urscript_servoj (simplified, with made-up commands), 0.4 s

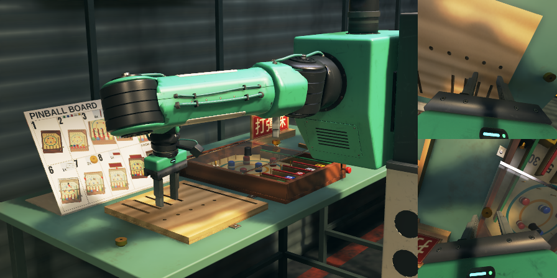R joints 83 58 -88 120 -96 88 -149, 492 -258 86, 0 0 -100, -51 86 0, 44. L joints 100 80 -118 134 77 -71 60, 397 347 39, 7 -5 -100, -7 100 -6, 44. Torso joints 602. Base. Camera -605 1283 519, 66 -72 -23, -74 -67 -2
right: servoj([1.4409, 1.0057, -1.5356, 2.0932, -1.6692, 1.5386, -2.5931])
right: rq_move(153)
left: servoj([1.7418, 1.3888, -2.0611, 2.3353, 1.3352, -1.2358, 1.0424])
left: rq_move(153)
set_torso([0.602])
set_base([0.000, 0.000, 0.0000])

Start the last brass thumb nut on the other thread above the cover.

right: servoj([1.4406, 1.0047, -1.5362, 2.0916, -1.6697, 1.5388, -2.5937])
left: servoj([1.7149, 1.6379, -2.0328, 2.1859, 1.3733, -1.2927, 0.7721])
set_base([0.000, 0.000, 0.0001])
